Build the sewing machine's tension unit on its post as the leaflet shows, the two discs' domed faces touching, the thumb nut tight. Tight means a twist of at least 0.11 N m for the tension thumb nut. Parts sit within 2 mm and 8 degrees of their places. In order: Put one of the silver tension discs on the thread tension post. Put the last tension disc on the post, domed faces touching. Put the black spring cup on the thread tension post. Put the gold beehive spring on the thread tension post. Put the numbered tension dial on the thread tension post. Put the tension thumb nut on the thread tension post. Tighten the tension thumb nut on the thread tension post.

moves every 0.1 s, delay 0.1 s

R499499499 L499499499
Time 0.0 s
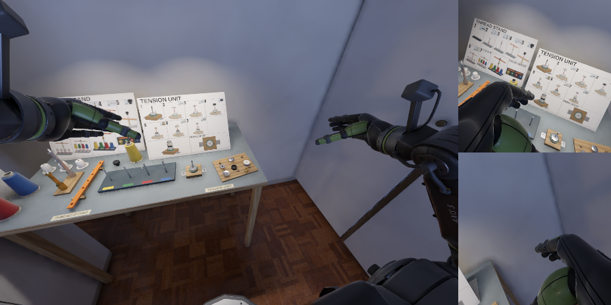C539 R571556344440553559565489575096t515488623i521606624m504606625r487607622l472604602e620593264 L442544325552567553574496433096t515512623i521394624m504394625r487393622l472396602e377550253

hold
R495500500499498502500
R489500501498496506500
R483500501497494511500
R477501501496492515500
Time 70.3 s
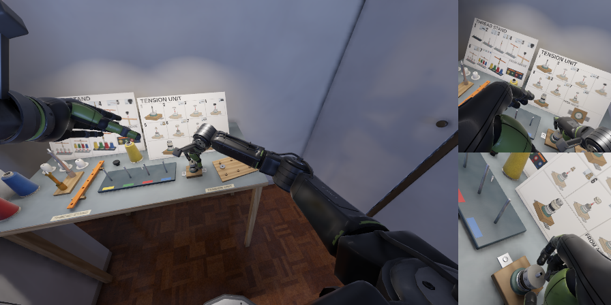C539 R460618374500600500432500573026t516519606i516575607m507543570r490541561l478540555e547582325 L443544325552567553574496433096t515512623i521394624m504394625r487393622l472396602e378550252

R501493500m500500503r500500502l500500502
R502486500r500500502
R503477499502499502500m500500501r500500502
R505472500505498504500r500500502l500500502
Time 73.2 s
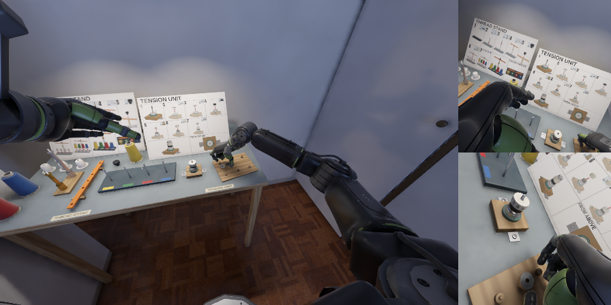C539 R492622379500600500415500552025t516519606i516575607m507543574r490541566l479539560e573582322 L443544325552567553574496433096t515512623i521394624m504394625r487393622l472396602e378550252

R500510499t500503500i500497500m500500498r500500498l500500498
R500513499t500501500i500499500m500500501r500499500l500500499
R500512499t501503500i501497500m500500499r500500499l500500499
R500510498t501499500i500499500m500500501r500500501l500500501
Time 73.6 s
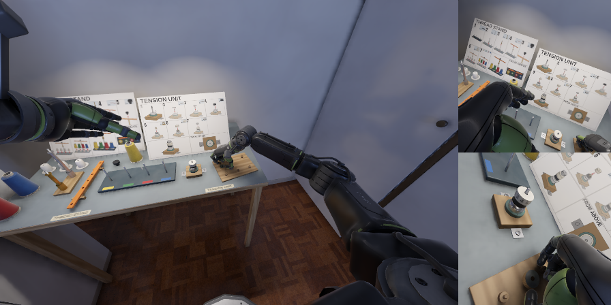C539 R492627379500600500415500552022t516521606i517573607m507543573r490540565l479539558e573584321 L443544325552567553574496433096t515512623i521394624m504394625r487393622l472396602e378550252

R500507498t500502500i500497500m500500499r500500499l500500499
R501503499t500499500i500499500m500500501r500500501l500500501
Rt500502500i500497500m500500499r500500499l501500499
Rt501500500i500501501m500500501r500500501l501500501
hold
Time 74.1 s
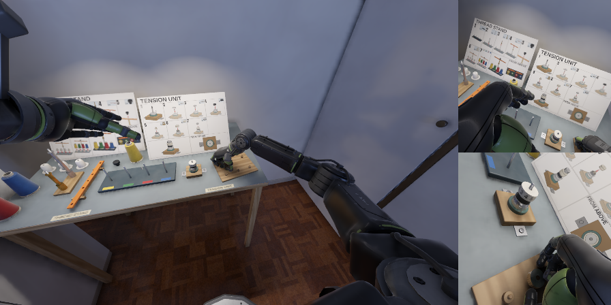C539 R492629379500600500415500552020t517522606i517570606m507543573r490540565l479539559e573585321 L443544325552567553574496433096t515512623i521394624m504394625r487393622l472396602e378550252

Rt501504500i500497501l500500501
R501500499
Rt500504500i500496501
Rt500503500i500496501
Rt500503500i500496501
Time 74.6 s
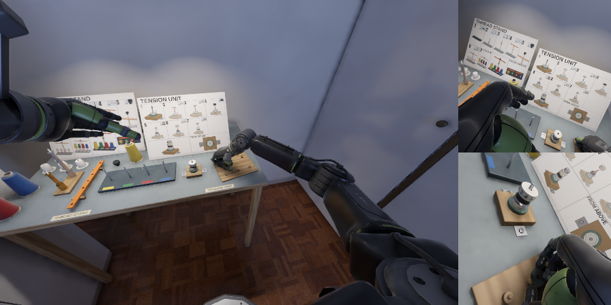C539 R492628379500600500415500552014t517526606i517567607m507543574r490540566l479539559e573585321 L443544325552567553574496433096t515512623i521394624m504394625r487393622l472396602e378550252

Ri500496501
Rt500498500i500498500
Rt500500499
Rt500503499i500497499m500500497r500500497l500500498
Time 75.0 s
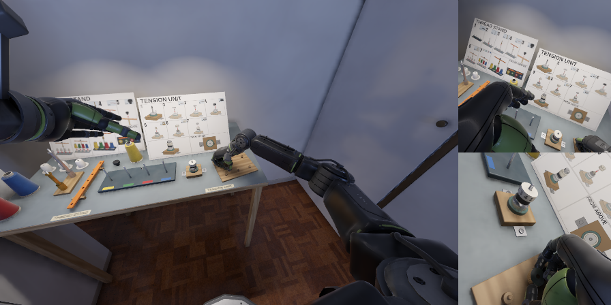C539 R492628379500600500415500552013t517526606i518564607m507543574r490540566l479539559e573585321 L443544325552567553574496433096t515512623i521394624m504394625r487393622l472396602e378550252

Ri500498499l501500497
Rt500504499i500497499m500500497r500500497
Ri501496499m500500497r500500497l501501497
Rm500500497r500500497
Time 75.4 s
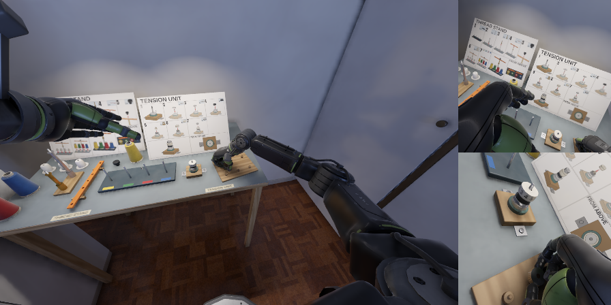C539 R492628379500600500415500552010t517529606i518564607m507543570r490540562l479539556e573585321 L443544325552567553574496433096t515512623i521394624m504394625r487393622l472396602e378550252

Rm500500497r500500497l500500498
Rm500500497r500501497l500500498
R501499499
R501495499m500501498l500501499e500495502
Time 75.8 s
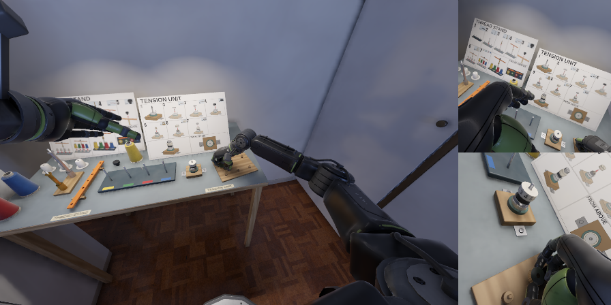C539 R492628379500600500415500552010t517529606i518564607m507543566r490541559l479540553e573585321 L443544325552567553574496433096t515512623i521394624m504394625r487393622l472396602e378550252

R500491499
R500487499501500501500m500501498r500501499l500501499
R499485498502500503500
R497481498504501506500
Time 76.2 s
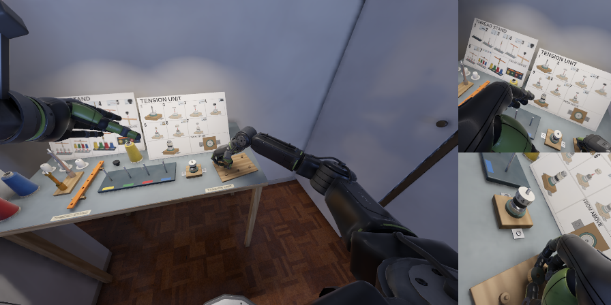C539 R492624379498600501415498552010t517529606i518564608m507545564r490542558l478541552e574583321 L443544325552567553574496433096t515512623i521394624m504394625r487393622l472396602e378550252

R494477497506503509500
R488475496508505511500
R482475494509506513500
R476475493509506513500
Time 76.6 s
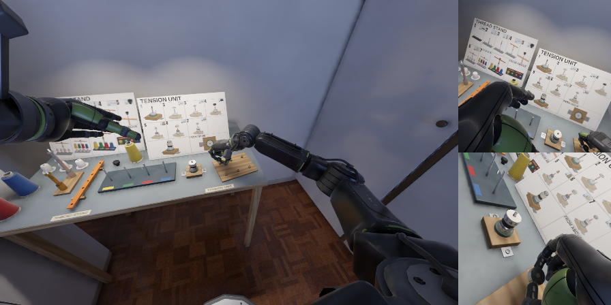C539 R486614378483598513420479556010t517529606i518564608m507545564r490542558l478541552e578584319 L443544325552567553574496433096t515512623i521394624m504394625r487393622l472396602e377550252

R471477493508507511500
R467478494501508502500
R465481494494508493500
R463485495491507489500
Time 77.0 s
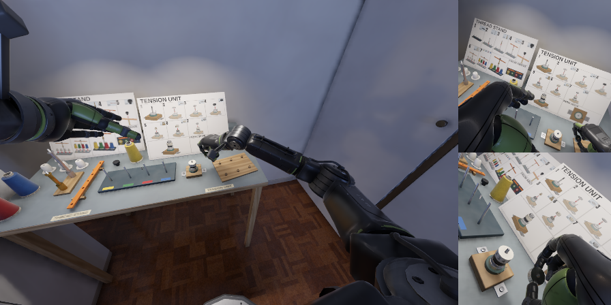C539 R472605376481597517428474564010t517529606i518564608m507545564r490542558l478541552e568584322 L443544325552567553574496433096t515512623i521394624m504394625r487393622l472396602e377550252

R466492495489507488500
R473503496489505488500
R481512497491503490500
R491515498495502494500
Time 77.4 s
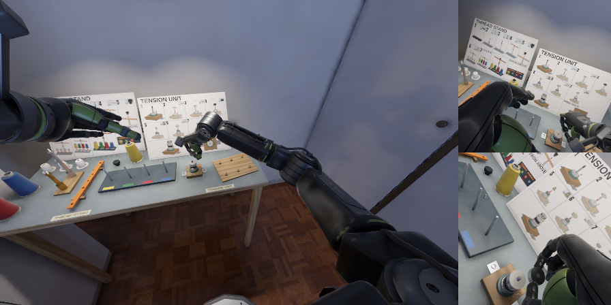C539 R461607374498600502431498572010t517529606i518564608m507545564r490542558l478541552e548577326 L443544325552567553574496433096t515512623i521394624m504394625r487393622l472396602e378550252

R498512499e494499500
R502507499e501501500
R502501499500500501500
hold
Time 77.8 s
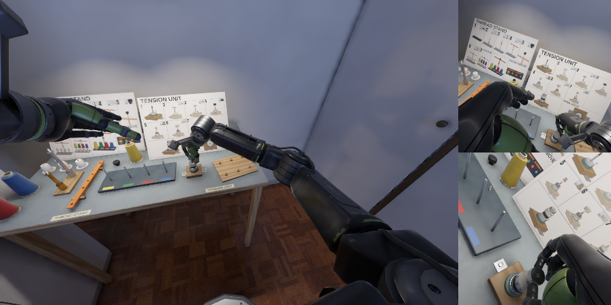C539 R460610373500600500431500573010t517529606i518564608m507545564r490542558l478541552e546578326 L443544325552567553574496433096t515512623i521394624m504394625r487393622l472396602e378550252

hold
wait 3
R502499500
hold
hold
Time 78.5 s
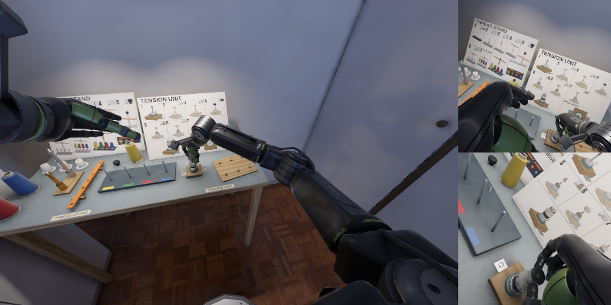C539 R460610373500600500431500573010t517529606i518564608m507545564r490542558l478541552e547578326 L443544325552567553574496433096t515512623i521394624m504394625r487393622l472396602e378550252

hold
R501499499
R501501499t501502499i500495498r499501500
R501503499
R501503499
R501502499
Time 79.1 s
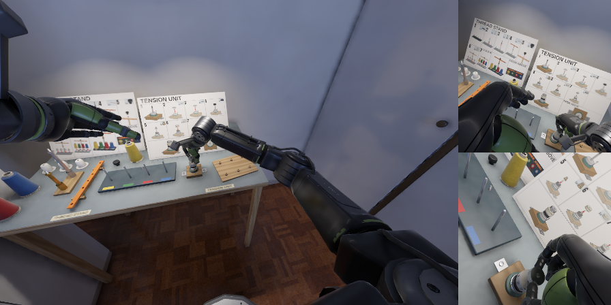C539 R460611373500600500431500573010t518529606i518564608m507545564r490542558l478541552e547578326 L443544325552567553574496433096t515512623i521394624m504394625r487393622l472396602e378550252

R501502499
R501502499
R501502499
R501502499
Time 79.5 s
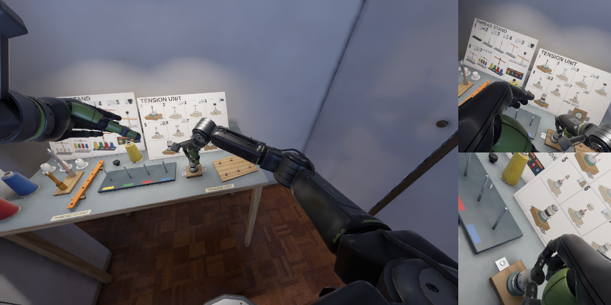C539 R460613373500600500431500573010t518529606i518564608m507545564r490542558l478541552e547579326 L443544325552567553574496433096t515512623i521394624m504394625r487393622l472396602e378550252

R501502499
R501501499
R501500499
hold
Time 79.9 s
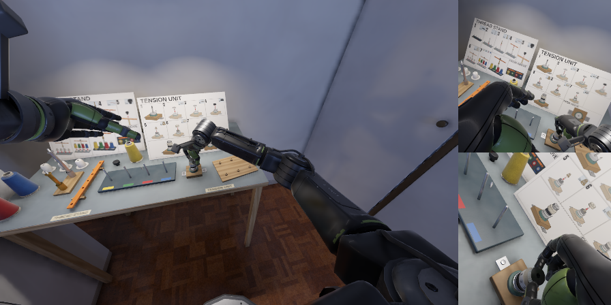C539 R460614374500600500431499573010t518529606i518564607m507545564r490542558l478541552e547580325 L443544325552567553574496433096t515512623i521394624m504394625r487393622l472396602e378550252

hold
R501500499500509500500
R501500499500518500500
R501499498500521500500
R501499498500519499500
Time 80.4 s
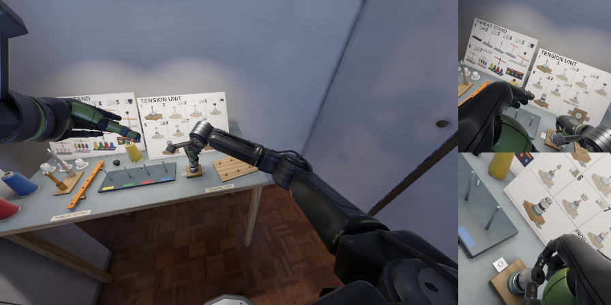C539 R460614373499600500448500585010t518529606i518564607m507545564r490542558l478541552e545580325 L443544325552567553574496433096t515512623i521394624m504394625r487393622l472396602e378550252

R501499499501512499500
R501499499501504500500
hold
hold
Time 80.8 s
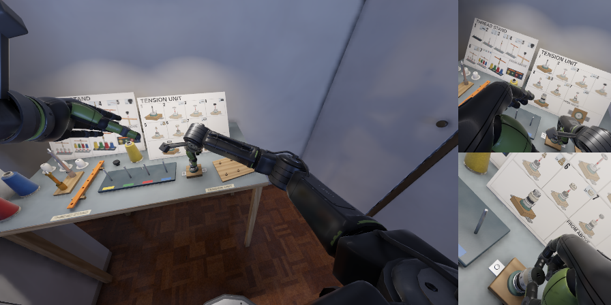C539 R460614373500600501457499590010t518529606i518564607m507545564r490542558l478541552e543580325 L443544325552567553574496433096t515512623i521394624m504394625r487393622l472396602e378550252

Rt500501500i501497499
R501498499501500500500t499500500i500499500
R501497499501499500500t500498500i500502500
R501497499502499501500t500495501i499504500
R501497498502498502500t499490500i499510499m500499503r500500502l500500502
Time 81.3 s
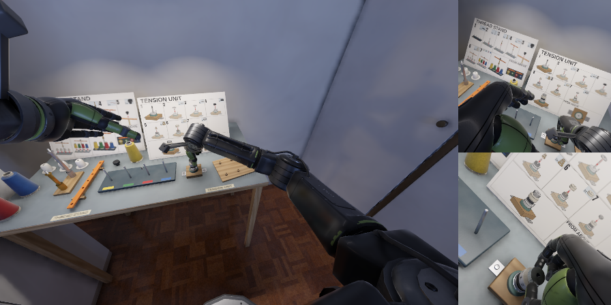C539 R460613373500600502456499590012t518528606i517566608m507545564r490542558l478541552e544580325 L443544325552567553574496433096t515512623i521394624m504394625r487393622l472396602e378550252

R502497498502498502500t497485507i497520510m500499506
R503496498503497502500t498484515i498521518m500500506r501497504l501497503
R503496497504497502500t501485516m500500506r500498504l501498503
R503497496504497502500t501491509r500501503l501499503
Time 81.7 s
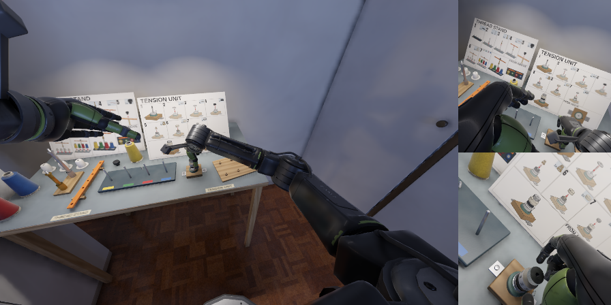C539 R461612373497600506453493588041t516510618i514589623m507544570r490541561l479539555e547581325 L443544325552567553574496433096t515512623i521394624m504394625r487393622l472396602e378550252

R503497496503497502500t500495503m500500503r500501503
R503498495503496502500r500500502l500500502
R503498494503496502500t499499500l500500502
R504499494503497501500t499500500r500499501
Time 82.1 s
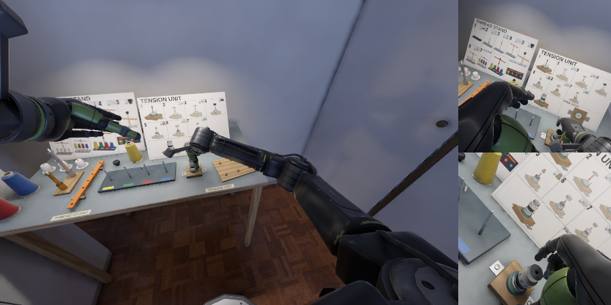C539 R461612371494599511449488585049t516503624i515590625m507544574r490541564l479539558e551583324 L443544325552567553574496433096t515512623i521394624m504394625r487393622l472396602e378550252

R504498494503498501500t499500500r500499501
R504499494502498502500r500500501
R503499495r500500501
hold
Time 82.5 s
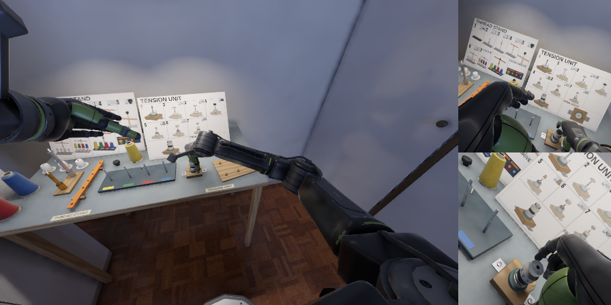C539 R463612369491599514446484583049t515503624i515590625m507544574r490540566l478539559e554584324 L443544325552567553574496433096t515512623i521394624m504394625r487393622l472396602e378550252

R501499499501500500500
hold
hold
R508499498e508496501
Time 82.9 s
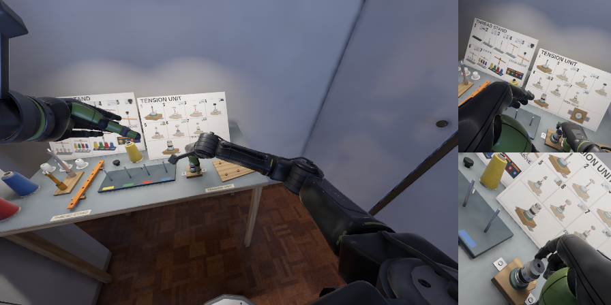C539 R463612369491599515446483583049t515503624i515590625m507544574r490540566l479539559e554585324 L443544325552567553574496433096t515512623i521394624m504394625r487393622l472396602e378550252

R514499497e515497500
R515498495e514502498
R512499492500499500500e511503498
R508499490e508501499
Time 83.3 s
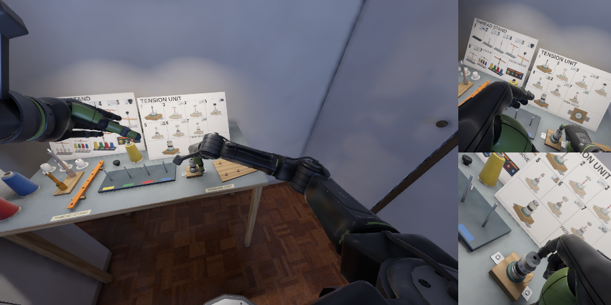C539 R467612367491598515446483583051t515503624i515594625m507544574r490540566l479539559e560584323 L443544325552567553574496433096t515512623i521394624m504394625r487393622l472396602e378550252

R504498489i501496500
R500498488i501495500
R496498488i502495501
R493498490
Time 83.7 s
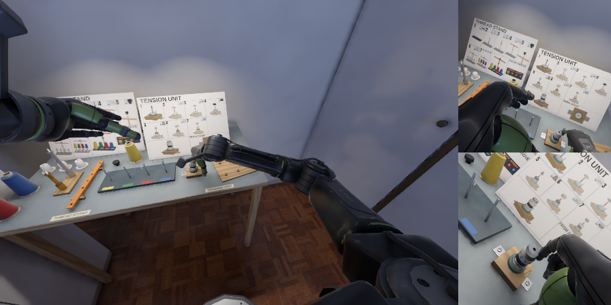C539 R469611364491598515447483583049t515503624i513591625m507544574r490540566l479539559e561585323 L443544325552567553574496433096t515512623i521394624m504394625r487393622l472396602e377550252

R491499491i504498501
R489499492i505500501
R486500493i505503500
R487501498i504507500
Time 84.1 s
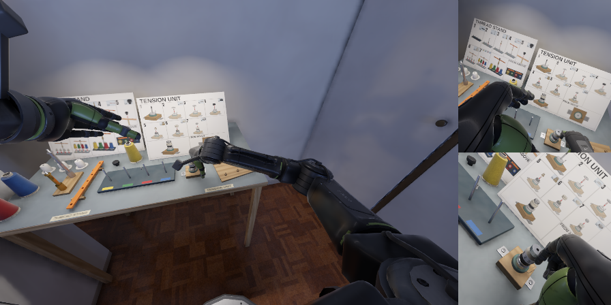C539 R466611361491598515447482583045t515503624i515583626m507544574r490540566l479539559e558585323 L443544325552567553574496433096t515512623i521394624m504394625r487393622l472396602e377550252

R490501503i502509499
R493502507i501512499
R497501509i500510499
R502500509i500508499
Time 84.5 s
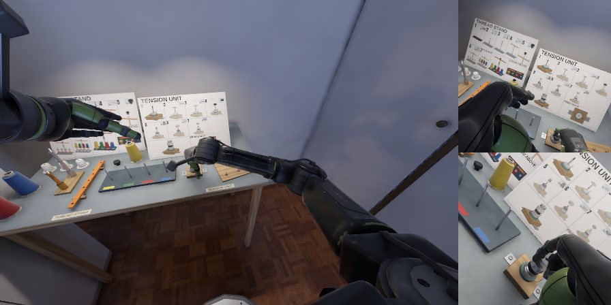C539 R463612363491598515446483582048t515503624i519589625m507544574r490540566l479539559e556585324 L443544325552567553574496433096t515512623i521394624m504394625r487393622l472396602e378550253

R505499508i499505500
R507499506
R508499504i498498500
R509499503i497495500
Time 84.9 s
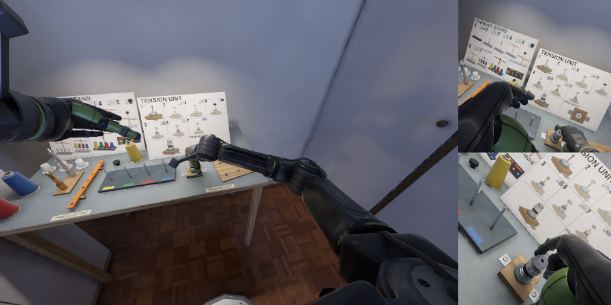C539 R464612366491598515445483582053t515503624i519598625m507544574r490540566l479539559e557585324 L443544325552567553574496433096t515512623i521394624m504394625r487393622l472396602e378550252

R510499501i497493501
R510498498i497491501
R509498494i497490501
R506498491i498489501
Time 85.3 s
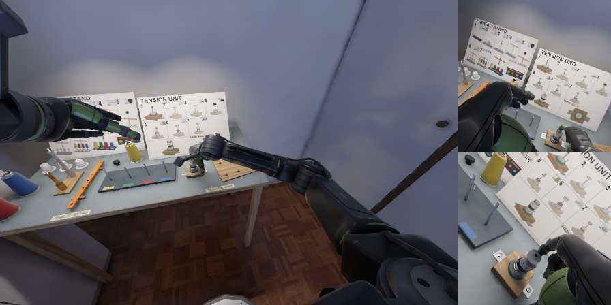C539 R468612367491598515446483582052t515503624i515597624m507544574r490540566l479539559e561585323 L443544325552567553574496433096t515512623i521394624m504394625r487393622l472396602e378550252

R502498489i500489501
R498498488i501492501
R495499490i502495501
R492499492
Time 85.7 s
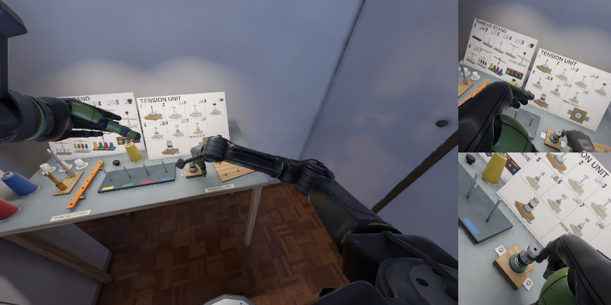C539 R469611364491598515446482583047t515503624i512586625m507544574r490540566l479539559e561585323 L443544325552567553574496433096t515512623i521394624m504394625r487393622l472396602e377550252

R490499493i503501501
R489500494i503505500
R490500497i503508500
R490500501i502510500
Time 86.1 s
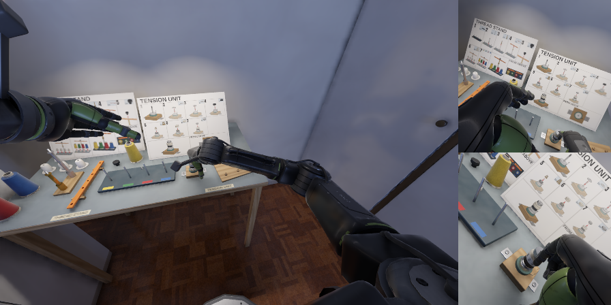C539 R466612361491598515446483582044t515503624i515581626m507544574r490540566l479539559e558586323 L443544325552567553574496433096t515512623i521394624m504394625r487393622l472396602e378550253

R492500505i501512499
R496500509i500513499
R501500510i499512498e499495502
R505499509i499509499
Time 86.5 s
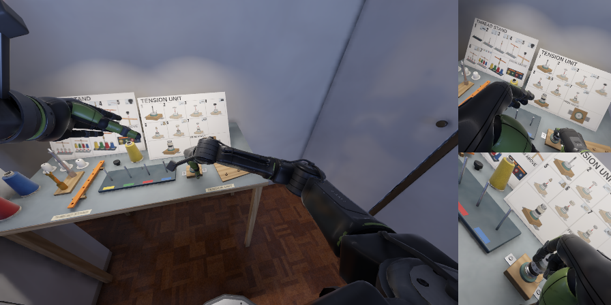C539 R463612364491599515445483582049t515503624i518590626m507544574r490540566l479539559e556585324 L443544325552567553574496433096t515512623i521394624m504394625r487393622l472396602e378550253

R508499507
R508499505i498500500
R508499504i498497500
R510498502i497494500
